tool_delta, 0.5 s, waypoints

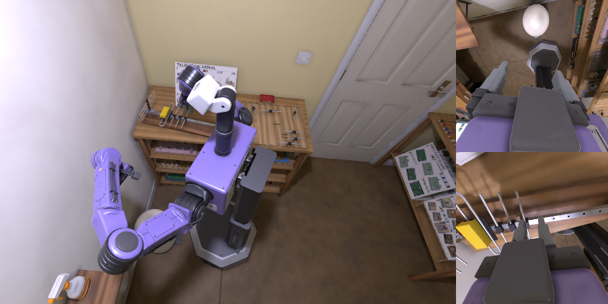R -188 1107 1047, 0 100 0, 98 0 -22, 26. L -380 911 420, 0 100 0, 41 0 91, 94. Base. Camera 1233, 5 83 55, 100 -6 0

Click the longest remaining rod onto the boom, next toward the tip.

R595585578500500500500 L500500500 B500500500
